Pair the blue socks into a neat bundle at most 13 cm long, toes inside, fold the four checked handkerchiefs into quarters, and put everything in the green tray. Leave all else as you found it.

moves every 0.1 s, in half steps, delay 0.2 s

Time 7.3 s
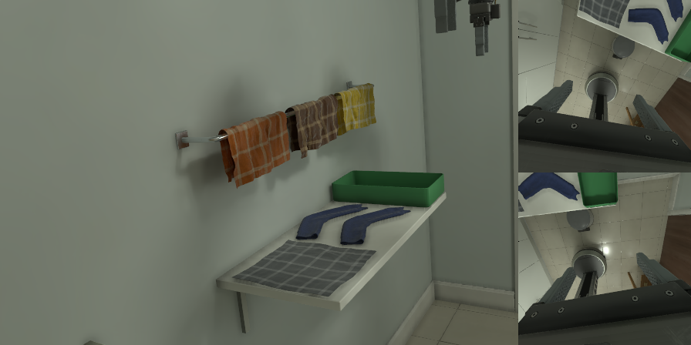C513 R650522630500600500543500590110e711452616 L595503529500600500543500590110e642448486

hold
B504500498
B514500495
B528500489
B541499484
B551499480
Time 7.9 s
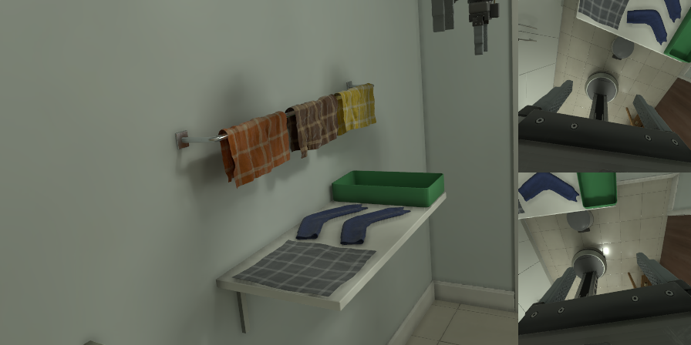C513 R648521632500600500544500590110e708452619 L592502533499600501544500590110e637448489

B558499479
B559499478
R504498498 B557499478
B551499480
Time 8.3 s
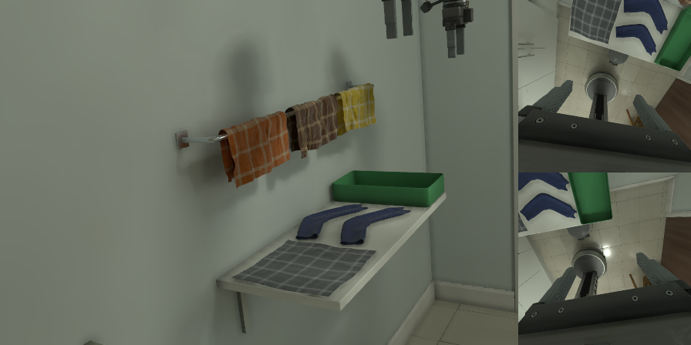C513 R634523650500600500550500587110e695452631 L572503554500600500550500587110e616448506

R505496496 B543499484
B531499488
B517500494
hold
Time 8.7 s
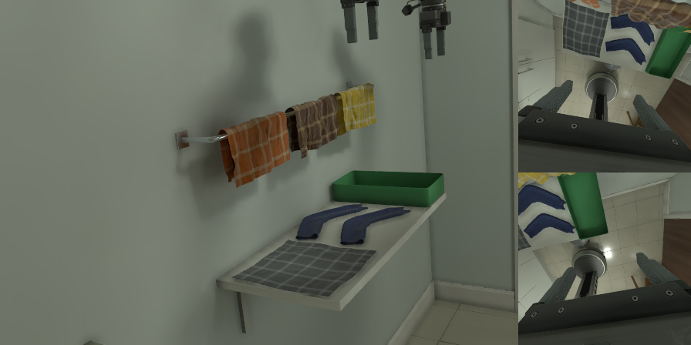C513 R626523663500600500554500584110e686452642 L559503571500600500554500584110e600448521

hold
hold
hold
hold
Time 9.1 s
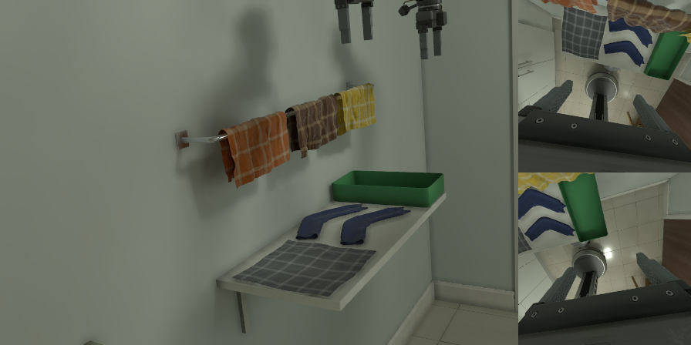C513 R627522663500600500555500584110e685452642 L560502571500600500555500584110e599448522

hold
hold
hold
hold
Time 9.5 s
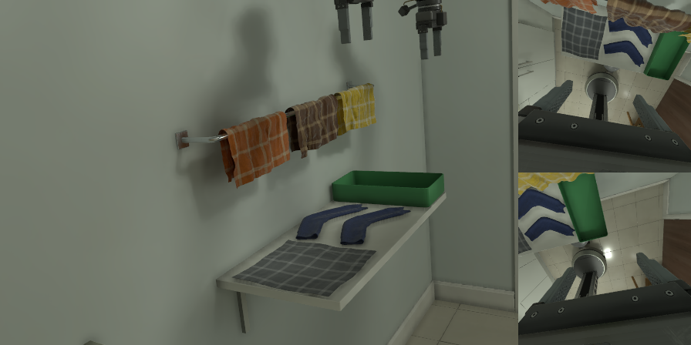C513 R626523664500600500555500584110e685452642 L558503572500600500555500584110e599448522

hold
R492512494502500501500e503498500 L499516502
R486524485500500503495e504498501 L496534502500500503495
R480538473502502504500e506508509 L496552499502498504500e442498448
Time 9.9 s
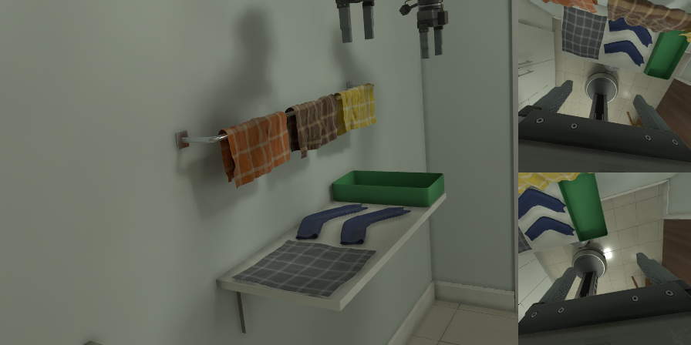C513 R626523663500600500555500584110e685452642 L559504572500600500555500584110e598449521

R476546465504502505492e503518517 L497562498505498506492e440498439
R469554460505502506500e496526519 L498572499507498508500e443504446
R465560460506504509496e487528521 L500580503507498508496e445516460
R464566461506504509500e482534521 L500584507505498506500
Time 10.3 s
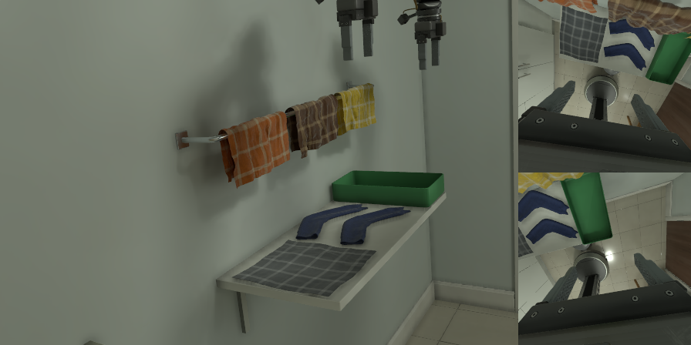C513 R622531658497600502555500583102e686453644 L558514572497600502554500584102e589449513

R463566463504502508496e476544527 L498584506504498508496
R464564464504502508500e469544522 L495584504506498509500
R464564464504504508496 L496582502507498508496
R463562463506502509500 L499580502505498506500e452556497
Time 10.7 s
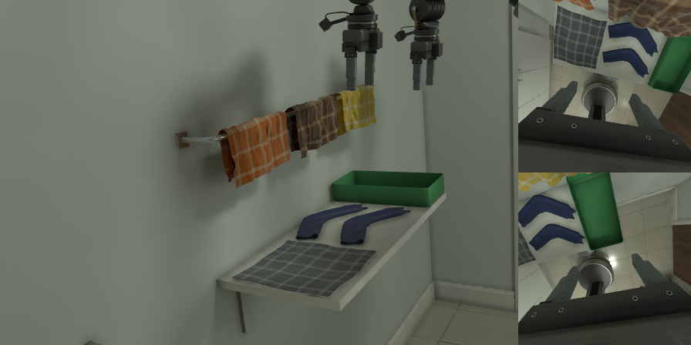C513 R613546649491599507558500582094e680463649 L558534573490599505552501585094e577455507

R461562465506502509496e460548511 L496580502504498508496e443580503
R461562469506502509500e459552509 L495580504504498508500e436600506
R463564473504504508496 L494580505504498508496e439612505
R463562473504502508500 L494578505504498508500e450614508
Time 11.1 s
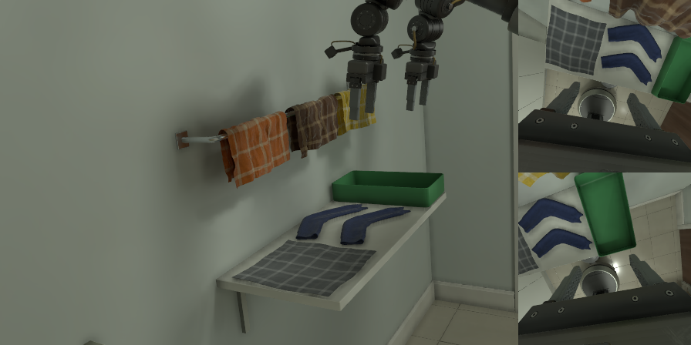C513 R606559642485598511559500581086e672472651 L557550573485598509551500586086e565471507

R463562473507502508496 L494572505504500508496e464598509
R464560474507502508500 L495544504504500505500e482556504
R466558475506504509500e458558499
R479536485504502508500e476548505 L500500500
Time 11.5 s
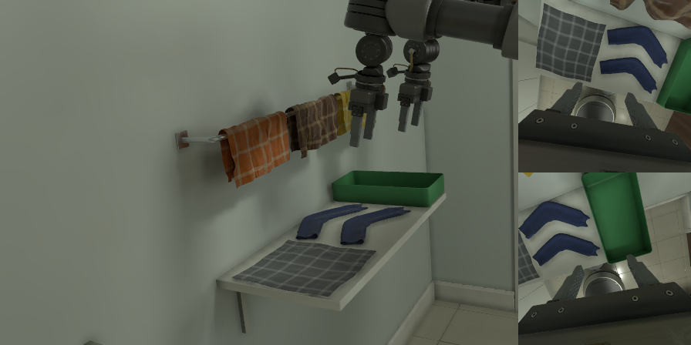C513 R599570637481597515561499580078e665477650 L556563575480597511551500586078e558487509

R494514495
hold
hold
hold
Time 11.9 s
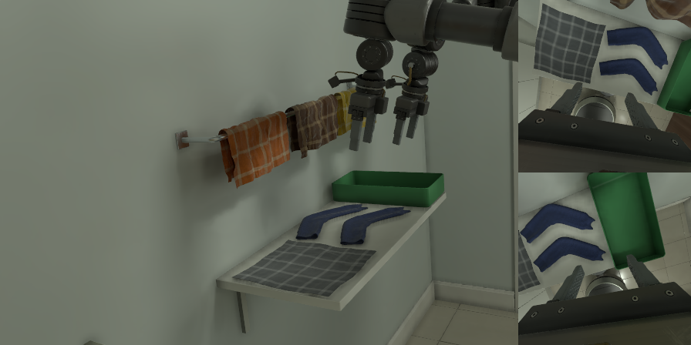C513 R595576635478596517562500579078e659485650 L556564575480597512550500586078e558489509

hold
R493508500502502501468 L495512504502500501468
R486516499503502502500 L489524509504500505500
R476528500505502506500e481536499 L481538513504498508500
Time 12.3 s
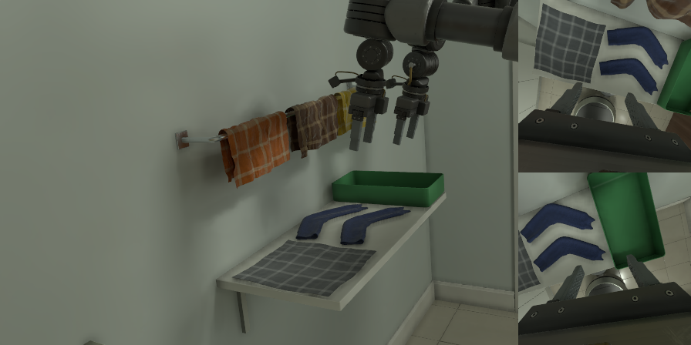C513 R595577634477596518562500579078e658486650 L556565575479597512550500586078e558490509

R467534498507502508500e479552502 L475548517506498512500
R464542499509504509500e474562498 L470560520508498513500
R460544498509504511500e469560492 L468564524509498514500
R459548495511504513500e469554488 L466566522508498516500
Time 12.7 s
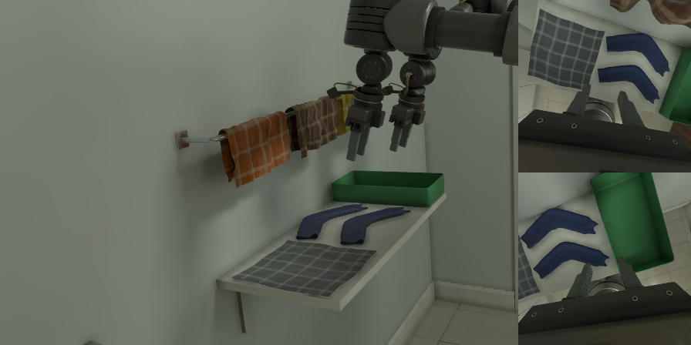C513 R589583634473594522563500577046e654495649 L551574578472595515549500587046e557496511

R456548495511502513500e467552484 L466566522508498516500
R458548497511504513500e470546480 L467568521508498516500
R458546497509504511500e469542478 L466566522509496514500
R458546494509504511500e475558480 L468566524509496514500
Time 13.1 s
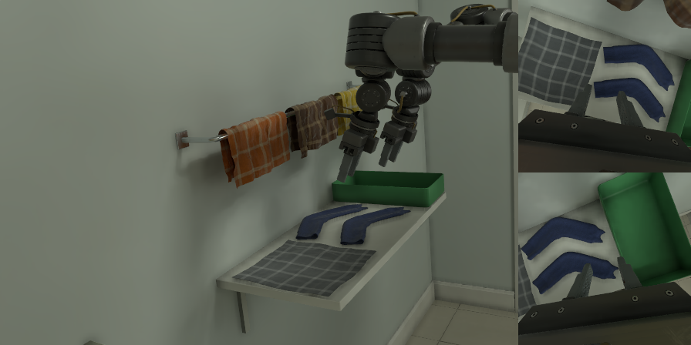C513 R580593634466589530565499576046e647505646 L544588583462590520548501588046e557506514

R458544497511502513500e479564485 L468564524508498516500
R464542496509502511500e483562483 L470558520507498515500e507564508
R470534498509502509500e488554486 L475548517506498512500e501564498
R478526496505502506500e493544490 L483536513506500509500e501550496
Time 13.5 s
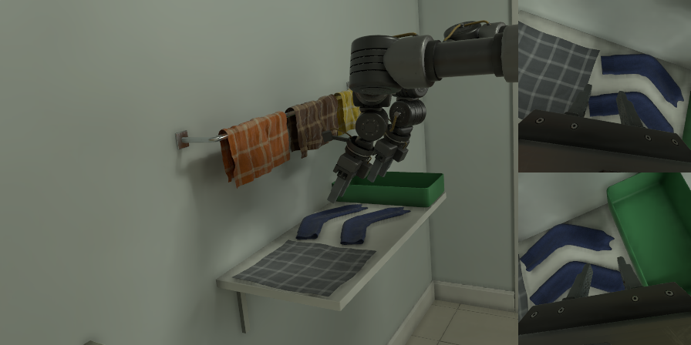C513 R571603633460584536567500574046e642517642 L537601587453585524546501589046e558517516

R485516497504502505500e498532493 L487524508505500506500e501532496
R494506498 L495510504e501516498
R498502499 L499502502e498506496
hold
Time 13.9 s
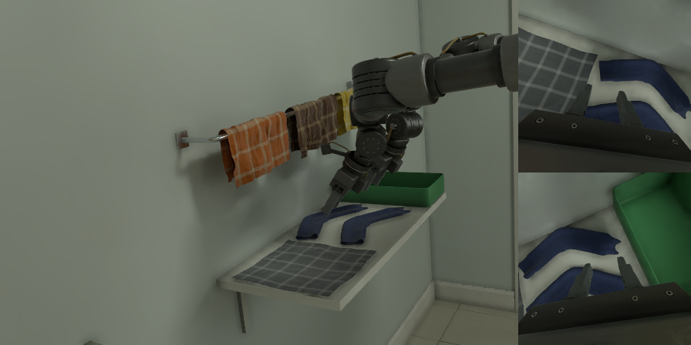C513 R568607632458582539568500573046e641523640 L534607589449582526545500589046e559524516

hold
R500500500
R496500505 L496500502
R490500510 L490500510
R481504516e501518498 L480502520e507516508
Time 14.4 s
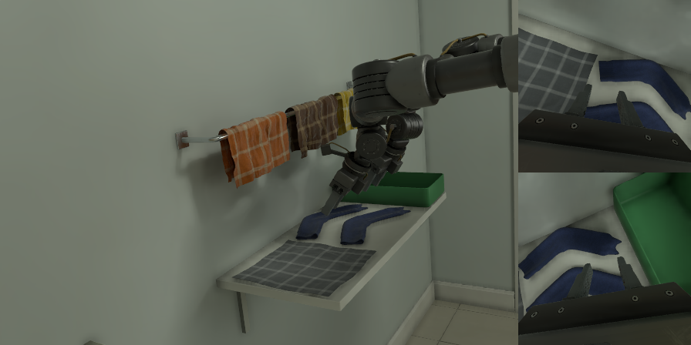C513 R568607633458582539568500573046e641524640 L534607589449582526545500589046e559525516

R472508522e501524496 L473506527e511522513
R468514526 L466512530
R466516527 L465518531
R470522525 L466522530
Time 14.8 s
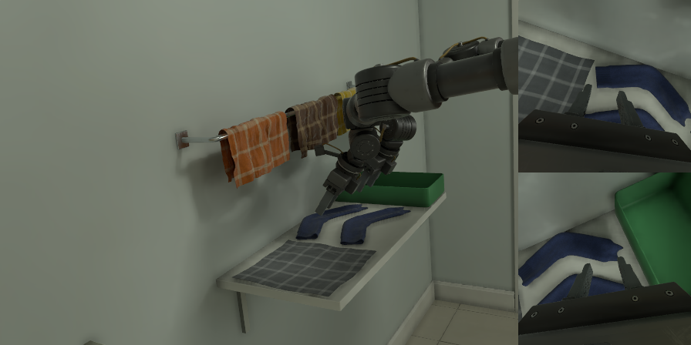C513 R562608637458582539568500573046e641528639 L529608594449582526545500589046e561529519

R472524522 L471524526
R474526518 L475526521
R479530515 L477530518
R485532511 L482532511
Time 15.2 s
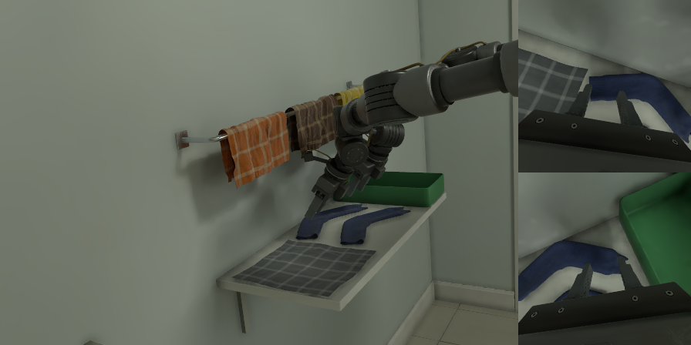C513 R556613642458582539568500573046e638531636 L522613600449582526545500589046e566533525

R489532509 L491532509
R494528505 L494526505
R498522503 L496522502
R497512500 L497514500
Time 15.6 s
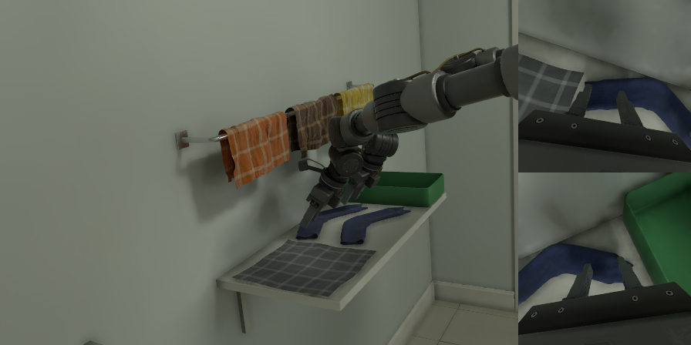C513 R554620644458582539568500573046e637536632 L520620602449582526545500589046e572538529

hold
hold
hold
hold
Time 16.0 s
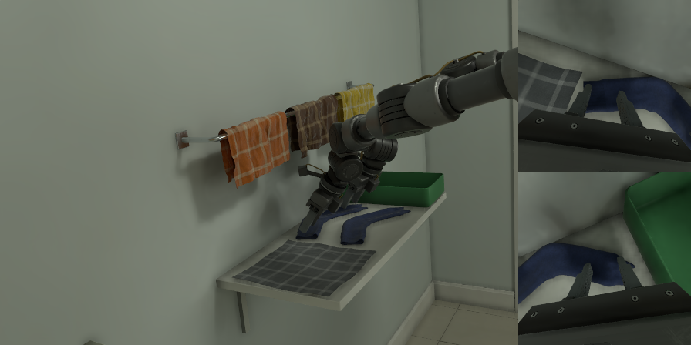C513 R553622644458582539568500573046e637537632 L519621602449582526545500589046e573539530

R500500500 L500500500
R500502500 L500504500
R501504498 L500506500
R501506498 L500508500
R500506500 L500506500
R500504500 L500506500
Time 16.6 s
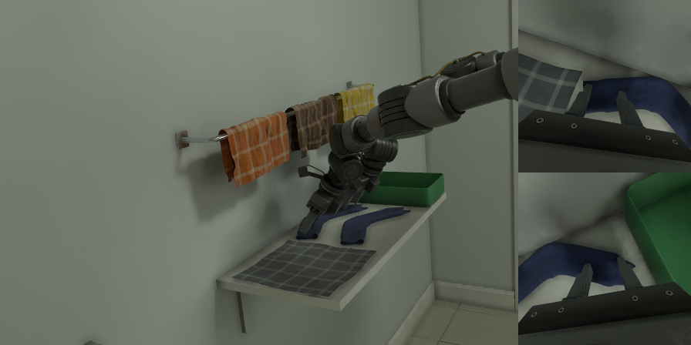C513 R554622644458582539568500573046e637537631 L519623602449582526545500589046e573540530

R500504500 L500506500
R500504500 L500506500
R500506500 L500506500
R500506500 L500506500
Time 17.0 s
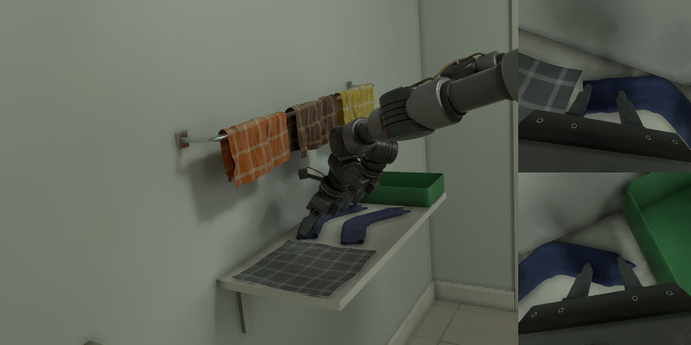C513 R553623644458582539568500573046e637538631 L519624602449582526545500589046e574541531

R500506500 L503508500
R500506500 L503506500
L500506500
L500506500
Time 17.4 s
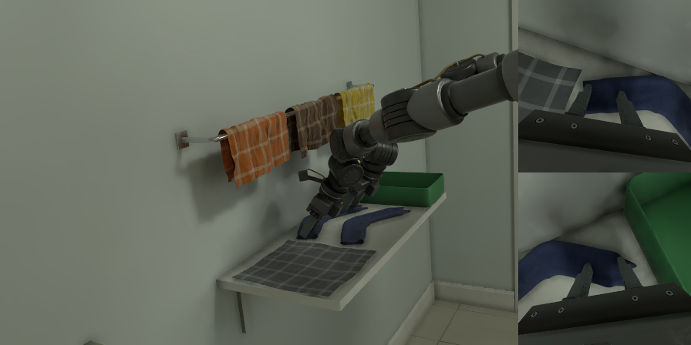C513 R553625644458582539568500573046e637539630 L519625602449582526545500589046e575542531

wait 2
R500502500
R500504500
hold
R500506500
hold
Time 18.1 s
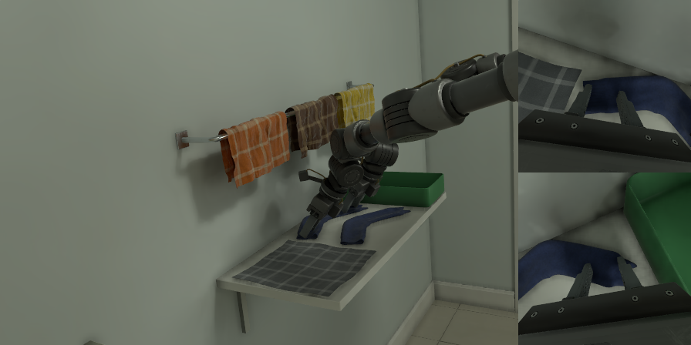C513 R554625644458582539568500573046e637539630 L519625602449582526545500589046e575542531

L500508500
hold
hold
R499508502498500499495 L500508500500500500495
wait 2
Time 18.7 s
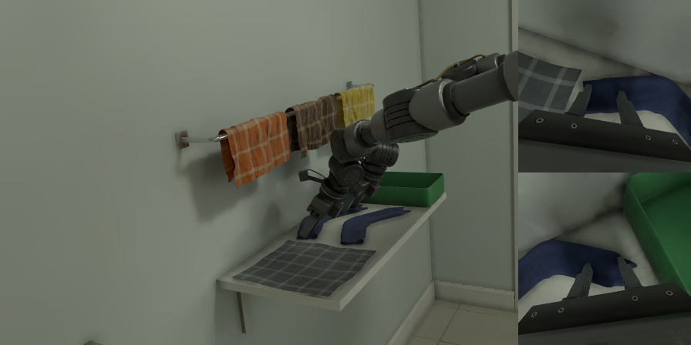C513 R554625643458582539568500573046e637540630 L519625602448582526545500589046e576542531

L500506500500500497500
R500508500501500498495 L500508500500500497495
hold
R500508500500500500496 L500508500498500499495
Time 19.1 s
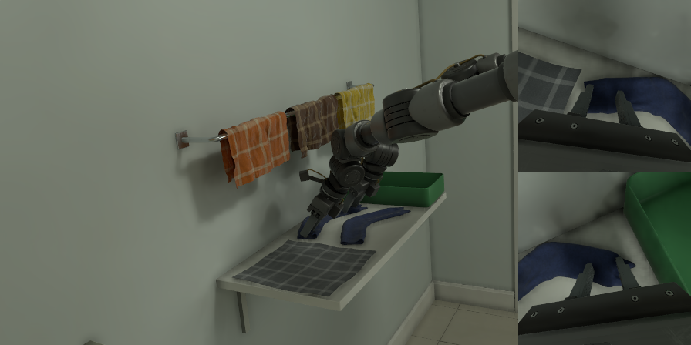C513 R553625644458582539568500573036e637540630 L519625602448582526545500589036e575542531

R502508501498500499500
hold
hold
R499508502500500497495 L500508497500500500496
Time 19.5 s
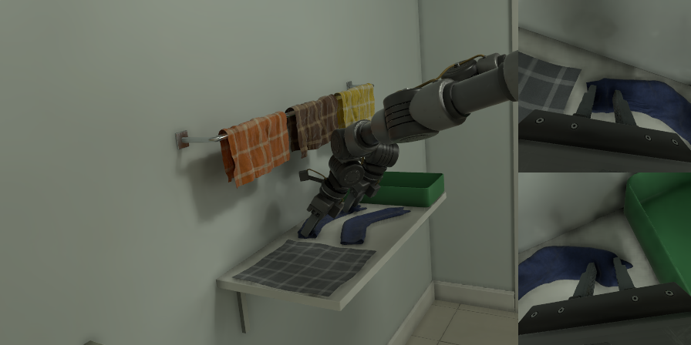C513 R554625643458582539568500573032e637540630 L519625602448582526545500589032e576543532

hold
R500508503500500500495 L498508499500500497495
R500506503 L498508499500500497500
R500506503498500499495 L500508500498500499495
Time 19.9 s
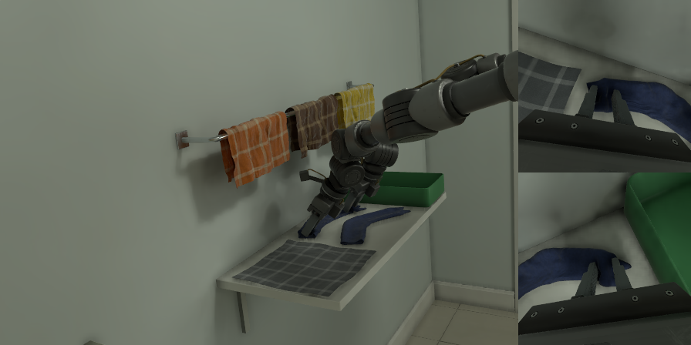C513 R553625643458582539568500573023e637540630 L519625602448581526545500589023e575543531

R500508503
R502508501501500498495 L498508499498500499495
R502508501501500498500
R502508501500500497496 L500508497500500500496
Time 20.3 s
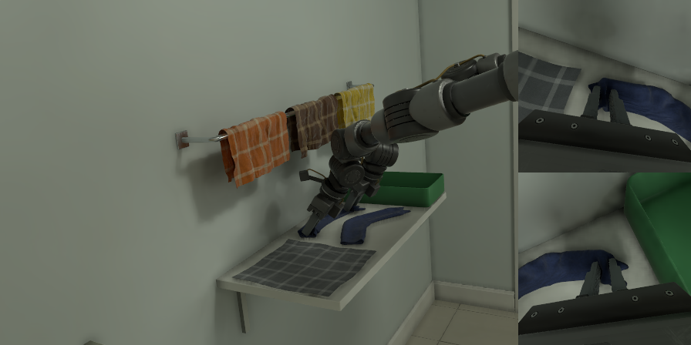C513 R553625643458582539568500573013e637540630 L519625602448582526545500589014e576543532

hold
L498508499498500499497
R500508503500500500500
L498508499500500497505
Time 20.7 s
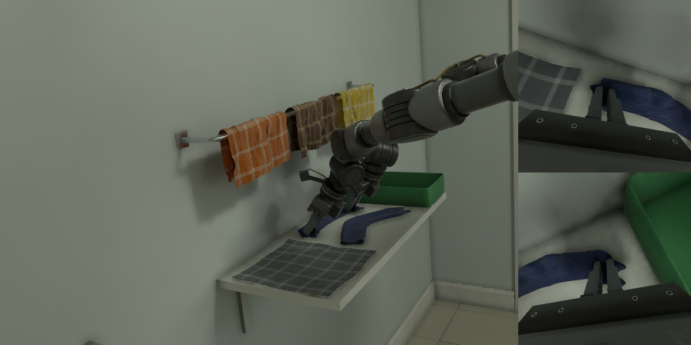C513 R553625643458582539568500573009e637540630 L519625602448581526545500589005e575543531

hold
hold
hold
R500508503500500497497 L498508499498500499497
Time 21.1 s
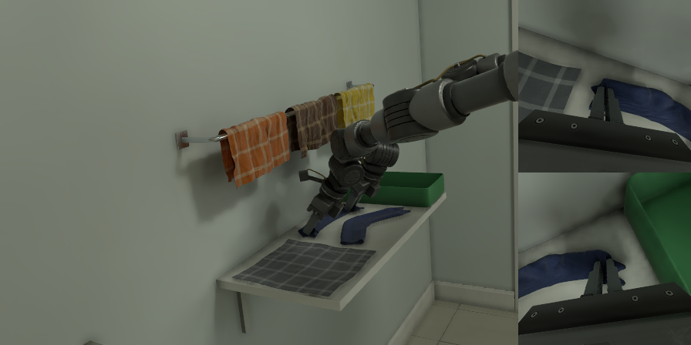C513 R553625643457582539568500573009e637540631 L519625602449582527545499589009e575543531

hold
hold
R500508503500500500503
R500506503500500500495
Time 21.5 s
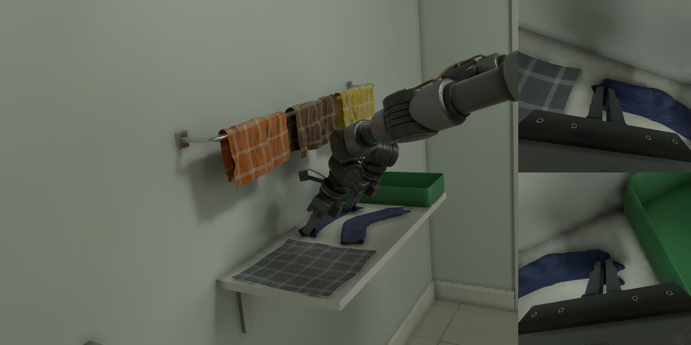C513 R553625643458582539568500573004e637540630 L519625602449582526545499589004e576543531

R500508503
hold
hold
hold
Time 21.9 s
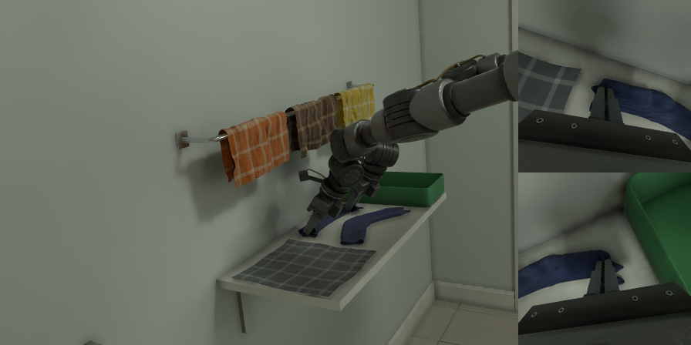C513 R553625643457581539568500573003e637540631 L519625602449582526545499589004e576543531

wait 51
R502500501500500497500 L500502497
R500492500 L501494498
R501480498 L501482498
R502470497 L504470498499498502500
R508466493 L508466496
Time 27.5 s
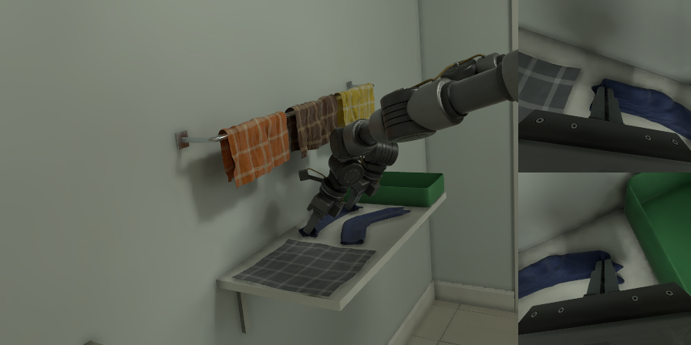C513 R553623643458582539568500574003e637539631 L520624602449582526545500589004e574541530

R507468490 L514466495
R511472488 L516474492
R515476486 L519476491
R521480481 L527480487
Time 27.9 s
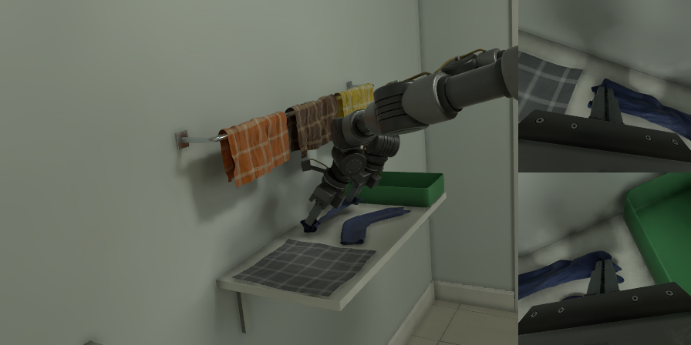C513 R555617641458582539568500573003e638535634 L522617602448582525545500589003e569537527

R528480478e508486513 L532482484
R532484476e508486513 L536486481
R533490475 L536488481
R529496474498500499500 L535496483e488492486
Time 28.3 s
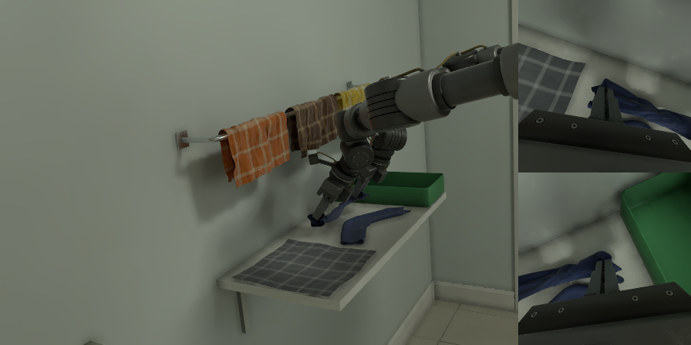C513 R559613638458582539568500573003e640533637 L527614599448582525545500589003e566535524

R526500477 L533500485
R524502478 L531502488
R521504481 L527504490
R516504485 L519504491
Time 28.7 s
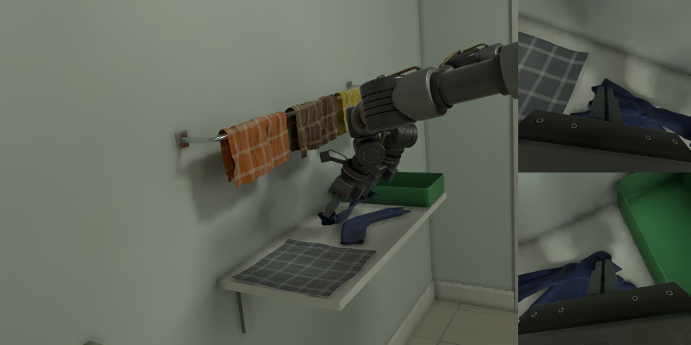C513 R566612632458582539568500573003e642532639 L535613595448582526545500589003e563534520

R510506490 L512506494
R505504494 L507504498
hold
hold
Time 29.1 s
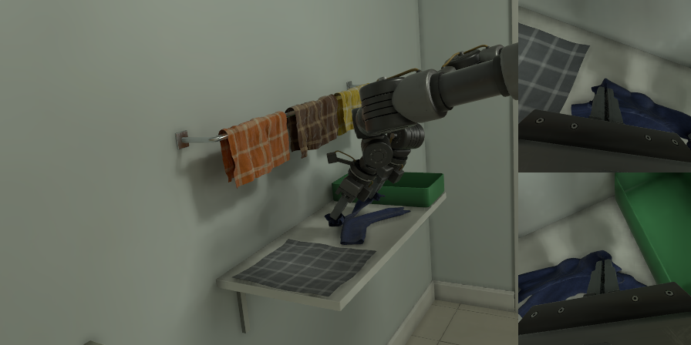C513 R568613630459582539568500573003e642533639 L538614594448582525545500590003e563535519

hold
R502500497 L504500498
R505502494 L508502496
R509506491 L512506494
R513508489 L515508493
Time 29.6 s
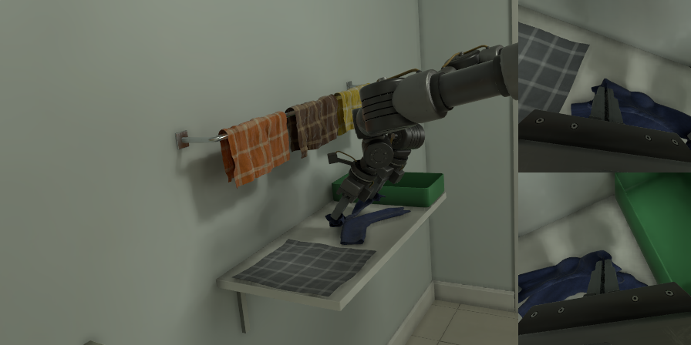C513 R569613629458582539568500573003e642534639 L539614594448582525545500589003e563535519

R514510488 L519508494e500520493
R515512486 L519510494e500524490
R515512486502500501500 L519512491
R515512486 L519512491500502500500
